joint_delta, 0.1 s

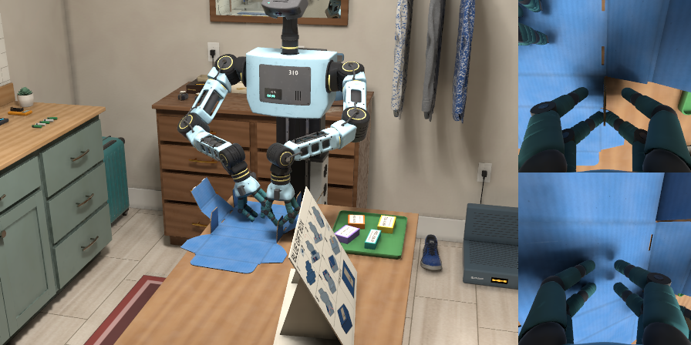R joints 44 19 -63 84 62 -73 -40, 463 17 885, -1 41 -91, -2 91 41, 25, tips 19 -20 131, 19 21 131, -19 21 131, -19 -20 131. L joints 68 20 -78 62 70 -84 -48, 565 128 922, 0 0 -100, -2 100 0, 44, tips 18 30 131, 19 -30 131, -19 -7 127, -19 7 127. Torso joints 788. Base. Camera 2437 726 1842, -88 -31 -36, -33 94 -1

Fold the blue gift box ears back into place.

R494499498489500509491512t500488502i500501500m500500500r500489502 L502497500496501499499501t500500500i500500500m500516490r500484490 B500500500
